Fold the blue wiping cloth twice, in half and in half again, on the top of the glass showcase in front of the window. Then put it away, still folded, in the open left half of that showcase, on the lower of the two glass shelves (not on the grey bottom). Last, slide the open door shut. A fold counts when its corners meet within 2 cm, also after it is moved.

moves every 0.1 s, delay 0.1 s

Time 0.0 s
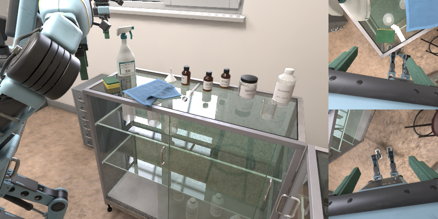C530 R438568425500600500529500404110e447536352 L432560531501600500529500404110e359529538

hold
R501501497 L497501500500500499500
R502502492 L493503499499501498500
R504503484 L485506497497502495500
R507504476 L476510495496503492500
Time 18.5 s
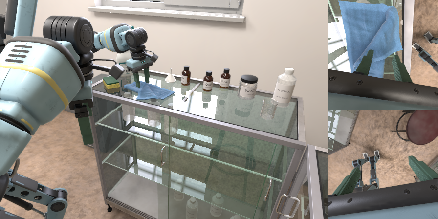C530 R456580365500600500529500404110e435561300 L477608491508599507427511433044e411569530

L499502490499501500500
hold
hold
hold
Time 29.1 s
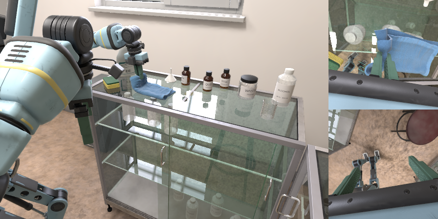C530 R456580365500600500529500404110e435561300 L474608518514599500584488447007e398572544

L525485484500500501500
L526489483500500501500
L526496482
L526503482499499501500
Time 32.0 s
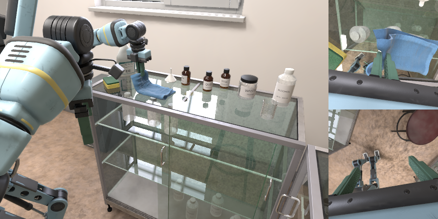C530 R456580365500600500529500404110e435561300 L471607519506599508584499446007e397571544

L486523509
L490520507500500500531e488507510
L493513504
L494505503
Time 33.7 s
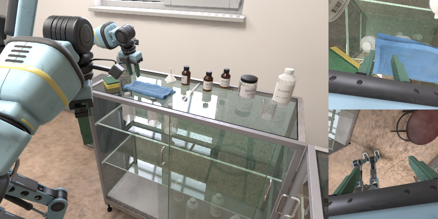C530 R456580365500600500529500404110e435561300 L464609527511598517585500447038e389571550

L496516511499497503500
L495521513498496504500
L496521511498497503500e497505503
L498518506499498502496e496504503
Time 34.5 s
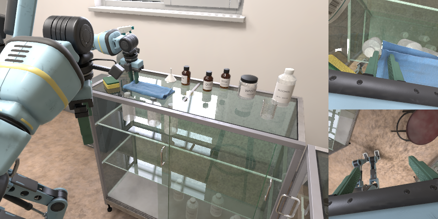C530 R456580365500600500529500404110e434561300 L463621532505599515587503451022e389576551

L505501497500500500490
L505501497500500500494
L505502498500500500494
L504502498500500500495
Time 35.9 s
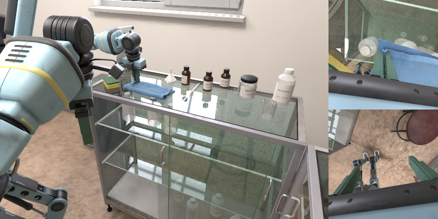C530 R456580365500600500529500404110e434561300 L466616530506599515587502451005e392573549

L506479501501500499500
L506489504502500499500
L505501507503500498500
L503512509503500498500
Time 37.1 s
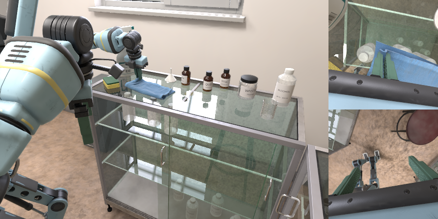C530 R456580365500600500529500404110e435561300 L469617534510597520587502452005e392574549

L500504501500500500526
L499506502
L498506502
L497504502
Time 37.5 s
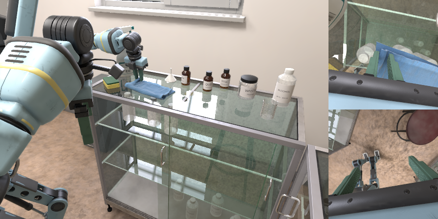C530 R456580365500600500529500404110e435561300 L469619535510597520587502452031e391575549

L497500502
L498496501
L499491499
L502485495498500500500
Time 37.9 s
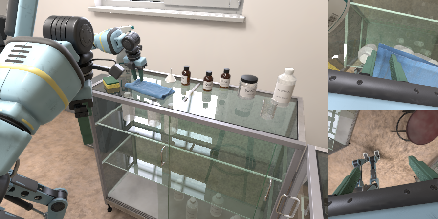C530 R456580365500600500529500404110e435561300 L468617535510597520587501452031e390574550

L506480492497500499507
L511480488497500499500
L515484486497500500500
L514490488
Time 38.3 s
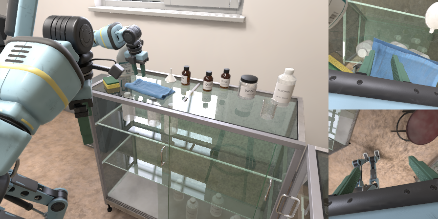C530 R456580365500600500529500404110e435561300 L472609530510598516587499451038e395571546

L510496491499500500500
L505499496499500500500
hold
L500500500
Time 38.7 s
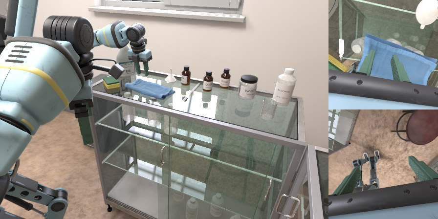C530 R456580365500600500529500404110e435561300 L475608528510598514587498452038e397571544

hold
L501500499
L505500497500499499500
L510500493500497499500
L518500486499495499500e515495485
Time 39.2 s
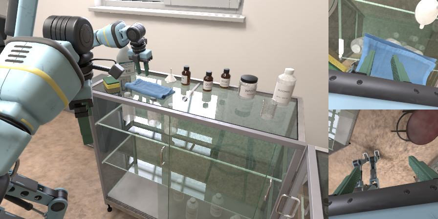C530 R456580365500600500529500404110e435561300 L476608527511598514588497453038e399571542

L526500480499494498500
L531501476499492497500
L534503474498490496500
L536504474497489495500
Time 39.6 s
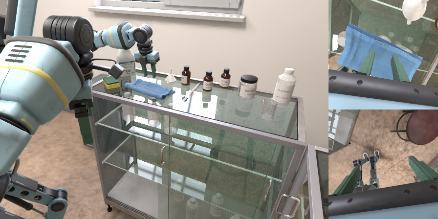C530 R456581365500600500529500404110e435561300 L488608518512598514593494463038e410570531

L536506475497488495500
L533507477497488495500
L529506480498489495500
L521504485498492496500
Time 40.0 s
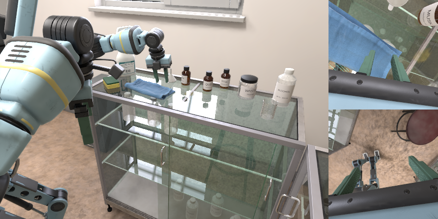C530 R456580365500600500529500404110e435561300 L503611508517598512597486480038e420572515

L513503490499496497500
L506502496500498498500
hold
L500500501
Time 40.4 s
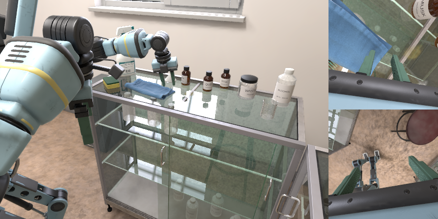C530 R456580365500600500529500404110e435561300 L508612504519597512598482487038e422573510

hold
hold
L502501501499498500500
L503503502499495499500
L505506502499492499500
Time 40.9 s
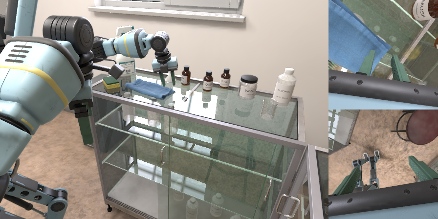C530 R456580365500600500529500404110e435561300 L508612504519597511598482489038e423573510

L506508503498489498500
L506511503498489498500
L504513504499492499500
L502513502499495499500
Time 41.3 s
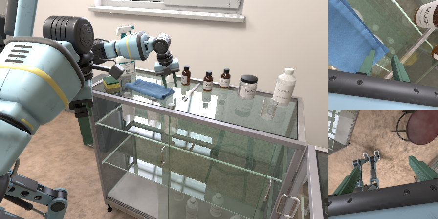C530 R456580365500600500529500404110e435561300 L511616506520597512598480504038e424576507

L500510500500498499492
L498505500
L497503500500500500489e498497506
L496503500
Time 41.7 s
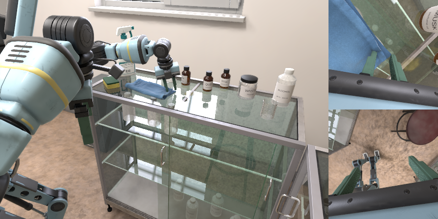C530 R456580365500600500529500404110e435561300 L510620506520597512597479507023e423576510

L495502500500500500491
L494502500
L495502500500500500495
L496502499
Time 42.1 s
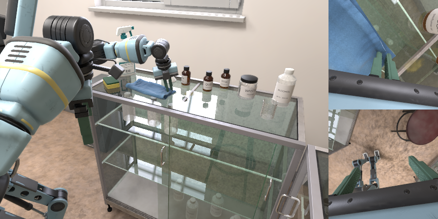C530 R456580365500600500529500404110e435561300 L508620506520597512597479507002e422576514

L497501500
L498501500
hold
hold
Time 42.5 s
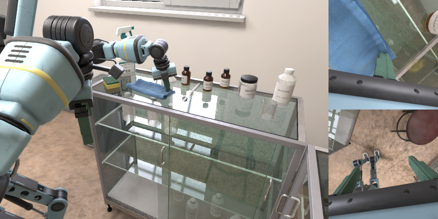C530 R456580365500600500529500404110e435561300 L507620506521597512597479507000e421576515

L500499500500501501500
L500496500500502501538
L500493499501506502500
L501492498503511503500
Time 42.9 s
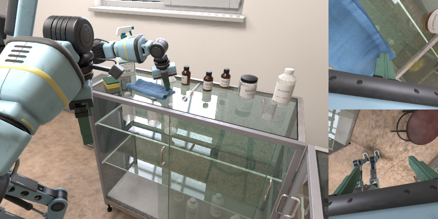C530 R456580365500600500529500404110e435561300 L507619506519597512598480503013e421575514

L501494496504517504500
L501497496505521505500
L502498496506523506500
L502498497506522506500
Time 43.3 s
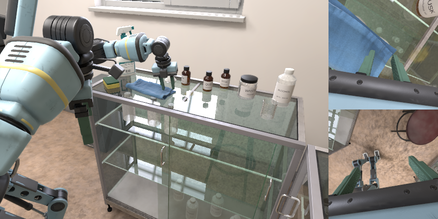C530 R456580365500600500529500404110e435561300 L508617504516598514595489472038e423575508

L501501496505520505500
L501505497504516504500
L501508499502510503500
L500510499501505501494
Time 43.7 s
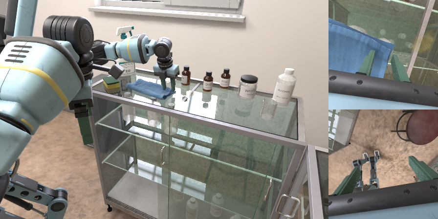C530 R456580365500600500529500404110e435561300 L508619503513598516586497450038e425576504

L499508500
L497504502500500500487
L496502503
L495501503500500500490
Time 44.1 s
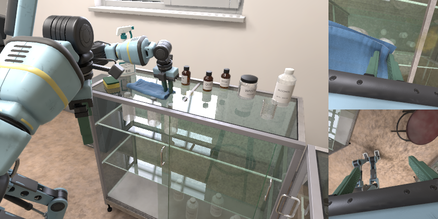C530 R456580365500600500529500404110e435561300 L507621503513598516585497448020e424576507

L495501504
L495501504500499500495
L496502503500499500495
L497501502
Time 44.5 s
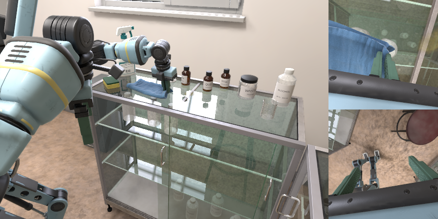C530 R456580365500600500529500404110e435561300 L505621504513598517586497448008e423576511

L498501502
Le500497501
hold
hold
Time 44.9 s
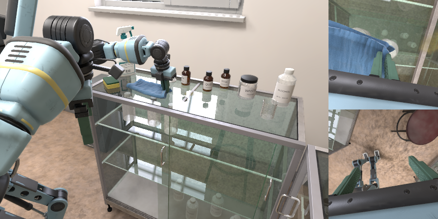C530 R456580365500600500529500404110e435561300 L504621505513598517586497448008e422576512

hold
L500501500499500500516
L501501499498500499500
L502501499497500499500
L502501499496500499500
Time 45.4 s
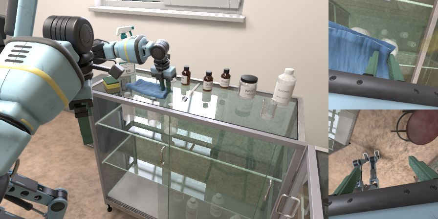C530 R456580365500600500529500404110e435561300 L505620505514598515586496448024e422576513

L503501498496500498500
L504501498496500498500
L503500498497500498500
L502500498498500499500
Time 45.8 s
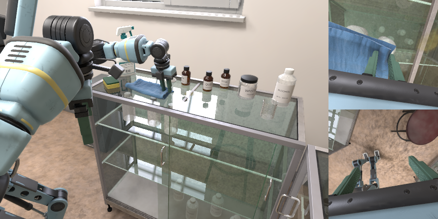C530 R456580365500600500529500404110e435561300 L506620504516598510585491449024e422576514

hold
L501501500
hold
hold
L500501500499500499497
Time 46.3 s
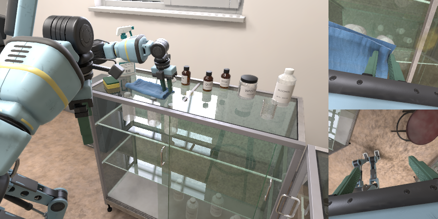C530 R456580365500600500529500404110e435561300 L506620504517598508585490449024e422576513

L500501500499500499496
L500501501500500500500
L501501500500500500503
hold
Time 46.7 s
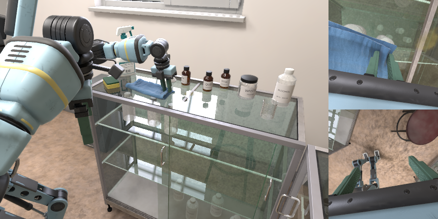C530 R456580365500600500529500404110e435561300 L506620504517598508585489449021e421577514

L500501500500500500500
L500501500500500500491
hold
hold
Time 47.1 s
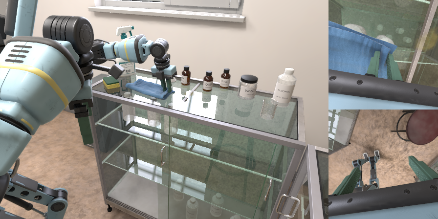C530 R456580365500600500529500404110e435561300 L506620504517598508585489449014e421577514

hold
L500500500500500500493
hold
hold
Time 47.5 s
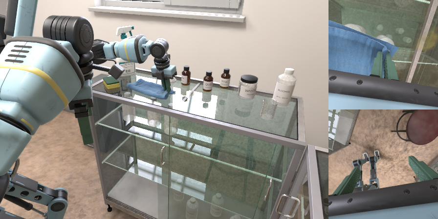C530 R456580365500600500529500404110e435561300 L506620504517598508585489449006e421576514

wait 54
L500496501
L499491501
L497484502
L496478503500500499500
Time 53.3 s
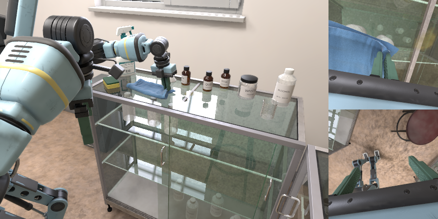C530 R456580365500600500529500404110e435561300 L505616504517598508585489449006e421575514

L498477505500500498500
L500481506500500497500
L504493508500499497500
L509504508500499497500
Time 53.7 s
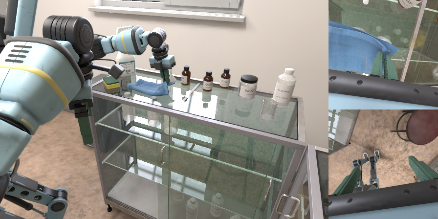C530 R456580365500600500529500404110e435561300 L506609507521597508585486449006e420572516

L511515505500500498500
L511520503
L508517502
L505510501
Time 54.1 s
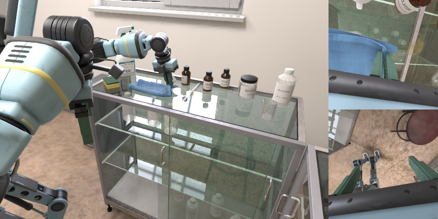C530 R456580365500600500529500404110e435561300 L510616509523597508585484449006e422575513

L502505501
hold
hold
L498502497500501500500
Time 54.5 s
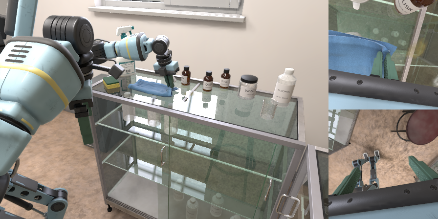C530 R456580365500600500529500404110e435561300 L510617509523597508585484449006e422576513

L496504494500503502500
L492505490500505504500e499499501
L488506485499506505500e498498504
L486505483499507505500
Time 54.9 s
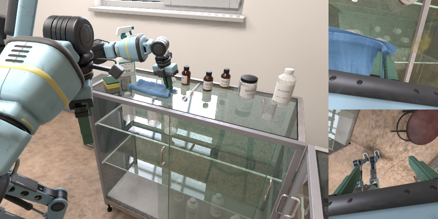C530 R456581365500600500529500404110e435561300 L507619504519598506582488444006e421576514

L485504482500507504500
L488502484500506503500
L491503488500504503509
L496503492
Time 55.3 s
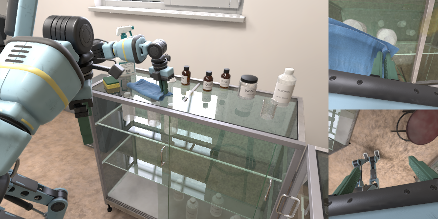C530 R456580365500600500529500404110e435561300 L502620498514599505577492437012e421576516

L501502494501501502517
L504501495
L505501495501500501514
L506501496
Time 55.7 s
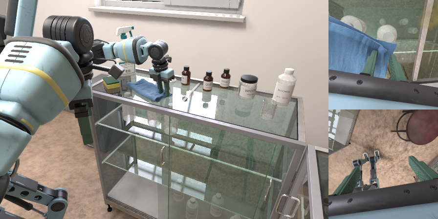C530 R456580365500600500529500404110e435561300 L503621495512599506577494436042e422576512

L505499497500499501500
L503493497499497500500
L502486497498494499540
L500483499497488500540
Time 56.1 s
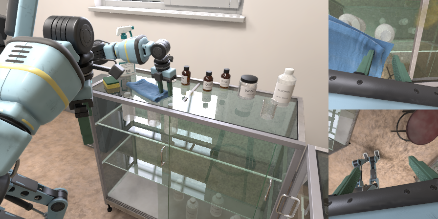C530 R456580365500600500529500404110e435561300 L504617494512599505580494440057e424575508

L498485499495483501532
L498490498494478501500
L498495498494474502500
L498497497494473503500
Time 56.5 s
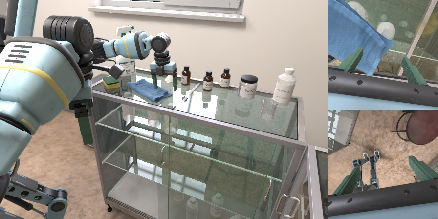C530 R456580365500600500529500404110e435561300 L503613493509600500595492469089e424573506

L498498497494472503500
Re500499500 L498498498493472502500e499497500
L498499498493473502500
L498498498494473502500
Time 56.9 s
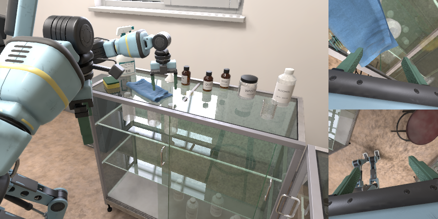C530 R456580365500600500529500404110e435561300 L503612492507600493599494511089e424573506

L498499498494472503500
L498498498493473503500
L498498498494476502500
L499499498496482501500
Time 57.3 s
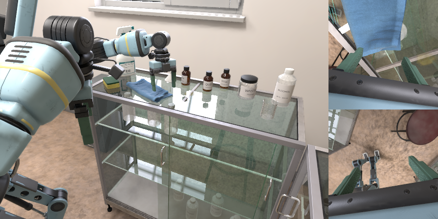C530 R456580365500600500529500404110e435561300 L502611491507599486587501550089e423574509

L499499499497488501500
L500500499498494501500
L500500500
hold
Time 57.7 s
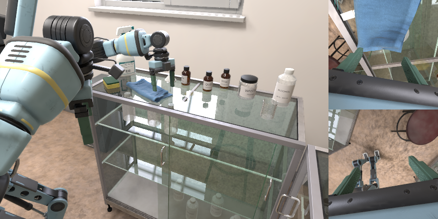C530 R456580365500600500529500404110e435561300 L501611491507598484581504559089e423574510

hold
L498504499500503501491
L497508498500506503500
L496513497500508505500
L496517496500508505500
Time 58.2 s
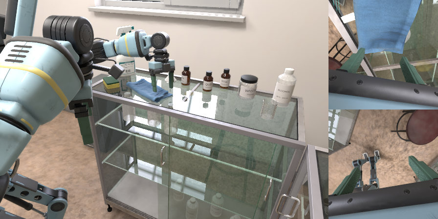C530 R456580365500600500529500404110e435561300 L500613490503599483584506554080e424575508

L497517498500505503500
L498515500500502501500
L500510501
L501505501500500500492
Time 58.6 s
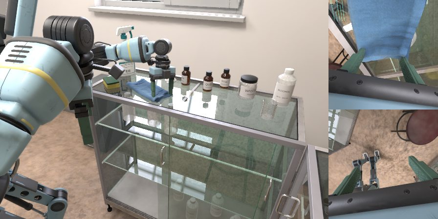C530 R456580365500600500529500404110e435561300 L499620489499599483587510549080e424579507

L502503500
L503503501500500501490
L503502502499500502500
L503502502499500502495
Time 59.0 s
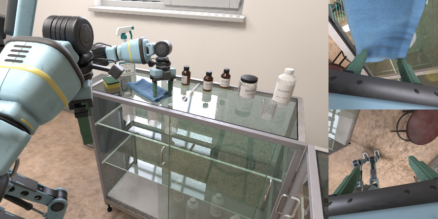C530 R456580365500600500529500404110e435561300 L500621490498599483587510548067e426578504

L503502502
hold
hold
hold
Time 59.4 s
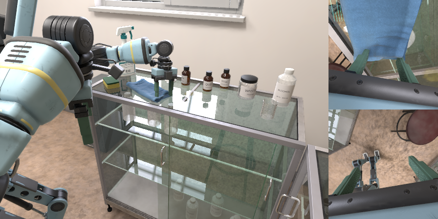C530 R456580365500600500529500404110e435561300 L501621490497598482587511548062e427578500

L501503500501500500500
L501503500502500498500
L500504500503500497500
L499504501502500498497
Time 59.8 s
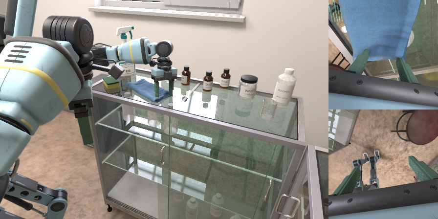C530 R456580365500600500529500404110e435561300 L501621490500599486587507548062e425579504

L500503501501500499500
L501503500500500500494
L502503501
L503502502500500501495
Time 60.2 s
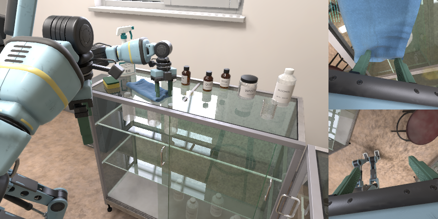C530 R456580365500600500529500404110e435561300 L502621490501599486587506548053e425579505

L503502502
L503502502500500501496
L503502502499500501500
hold
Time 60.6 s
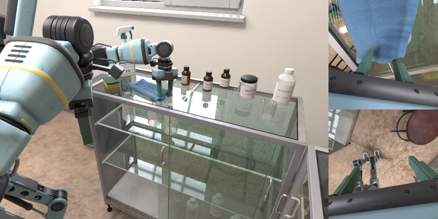C530 R456580365500600500529500404110e435561300 L503621491500599486587507548044e427578499

hold
hold
L501503500500500500504
L500503499500500500511
L498503499501499500500
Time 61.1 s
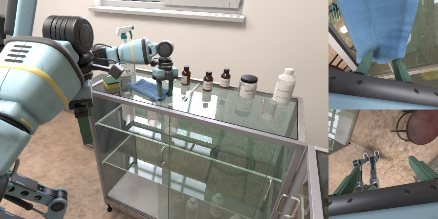C530 R456580365500600500529500404110e435561300 L503621491500599486587507548054e427578499

L496503499501499499508
L496503498
L496502498e495498512
Re500500500 L497500498500500500500e496497510
